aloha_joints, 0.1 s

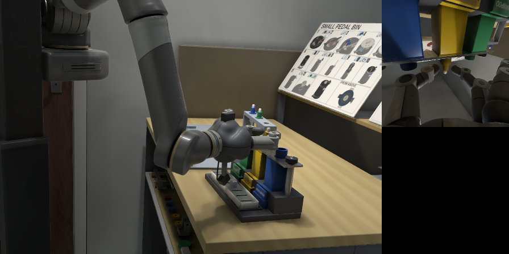R joints 97 70 8 92 52 102 77, 331 -537 988, 100 0 0, 0 100 0, 28, tips 0 -26 175, 30 123 158, 0 24 178, -30 118 163. Torso joints 867. Base. Camera -450 -1146 1234, 64 73 -24, 76 -65 6
[1.691, 1.224, 0.136, 1.608, 0.911, 1.772, 1.343, 0.18, 0.000, -0.026, 0.175, 0.030, 0.123, 0.158, 0.000, 0.024, 0.178, -0.030, 0.118, 0.163, 0.867, 0.000, 0.000, 0.000]

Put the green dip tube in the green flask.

[1.699, 1.168, 0.149, 1.651, 0.917, 1.752, 1.361, 0.20, 0.000, -0.028, 0.175, 0.030, 0.124, 0.158, 0.000, 0.026, 0.178, -0.030, 0.125, 0.157, 0.866, 0.000, 0.000, 0.000]
